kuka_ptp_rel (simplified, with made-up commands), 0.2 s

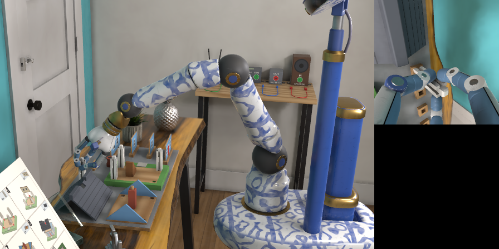R joints -38 24 -41 101 31 24 19, 655 44 84, 61 0 -79, 62 -61 49, 23, tips 0 -10 147, 8 4 147, -34 19 147. Torso joints 521. Base. Camera 316 1500 753, 1 -94 -34, -100 -2 3

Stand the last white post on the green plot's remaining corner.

GRIP(18.7)
SET_middle({middle_x 3.5, middle_y -2.3, middle_z -2.8})
